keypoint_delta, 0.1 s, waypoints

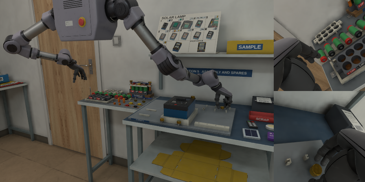R 522 412 1233, 0 100 0, 97 0 23, 34, tips 15 22 124, 23 72 126, 5 72 125, -11 40 66, -27 38 60. L -447 273 1557, 0 100 0, -48 0 -88, 96, tips 15 12 123, 26 -105 124, 5 -106 125, -16 -106 122, -40 -102 103. Base. Camera 451, -1 23 97, 100 3 0

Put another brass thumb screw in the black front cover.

R501500500508499502488500497t500505500i499494500m500495500r500500499l500500500 L500500499t500500500 B500500500
